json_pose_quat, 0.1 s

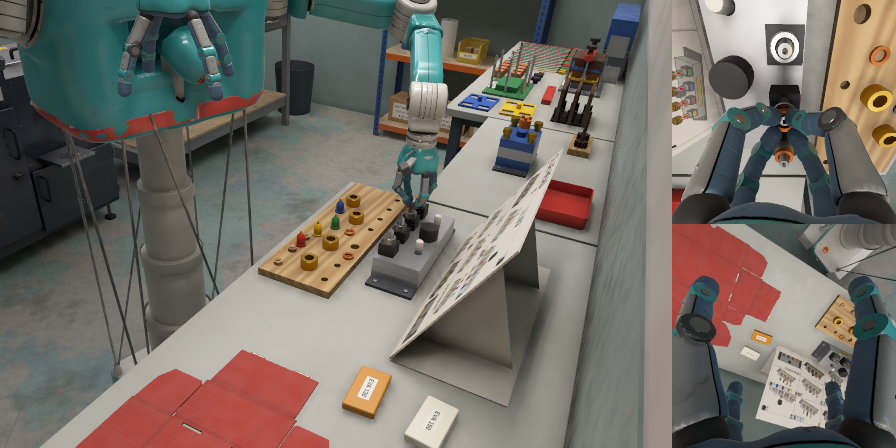R 416 -199 1242, 0 0 -100, 0 100 0, 126, tips 0 -73 123, 72 0 123, 0 72 123, -72 0 123. L 459 302 913, 0 0 -100, -48 -88 0, 10, tips 0 11 122, 12 0 122, 0 -12 122, -13 0 122. Base. Camera 1009 -571 1434, -57 65 -50, 73 68 6
{"right": {"position": [0.416, -0.199, 1.242], "rotation": [0.001, 0.000, -1.000, 0.000], "gripper": 0.126, "thumb": [0.000, -0.073, 0.123], "index": [0.072, 0.000, 0.123], "middle": [0.000, 0.072, 0.123], "ring": [-0.072, 0.000, 0.123]}, "left": {"position": [0.459, 0.302, 0.913], "rotation": [0.001, -0.969, 0.248, -0.001], "gripper": 0.010, "thumb": [0.000, 0.011, 0.122], "index": [0.012, 0.000, 0.122], "middle": [0.000, -0.012, 0.122], "ring": [-0.013, 0.000, 0.122]}, "base": [0.000, 0.000, 0.000]}

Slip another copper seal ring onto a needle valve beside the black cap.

{"left": {"position": [0.459, 0.303, 0.903], "gripper": 0.000, "thumb": [0.000, -0.005, 0.112], "index": [-0.012, 0.000, 0.106], "middle": [0.000, 0.011, 0.106], "ring": [0.011, 0.000, 0.106]}}
